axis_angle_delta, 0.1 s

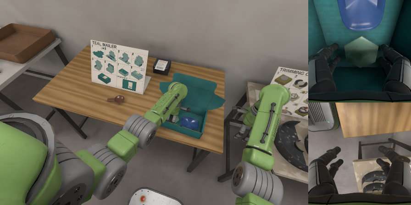R 542 -278 938, 0 0 -100, 100 -6 0, 91, tips 19 -53 147, 18 53 146, -18 53 146, -18 -54 147. L 588 61 797, 0 0 -100, -100 6 0, 101, tips 19 58 147, 18 -59 146, -18 -59 146, -18 60 146. Base. Camera 104 22 1584, 57 19 -80, 31 -95 0

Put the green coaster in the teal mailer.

right position: 0.0 0.0 0.0; thumb: 0.0 -0.1 0.0; index: 0.0 0.0 0.0; middle: 0.0 0.0 0.0; ring: 0.0 0.0 0.0
left position: 0.0 0.0 -0.1; rotation: 0.08 0.99 0.12 0.4; gripper: 10.3; thumb: 0.0 -0.1 0.0; index: 0.0 -0.3 0.0; middle: 0.0 -0.4 0.0; ring: 0.0 -0.4 0.1
